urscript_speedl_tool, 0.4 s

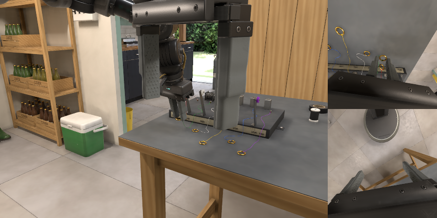R 17 68 247, 0 100 0, -56 0 83, 110. L 47 263 757, 18 97 18, -69 -1 72, 21. Base. Camera 1159, 0 30 95, 100 2 0

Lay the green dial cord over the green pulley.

speedl(in_tool([0.000, 0.000, 0.000, 0.00, 0.00, 0.00]), a=5) # right
rq_move(0) # right
speedl(in_tool([0.015, -0.065, -0.218, -0.05, 0.01, 0.21]), a=5) # left
rq_move(220) # left
set_base([0.000, 0.000, 0.000])
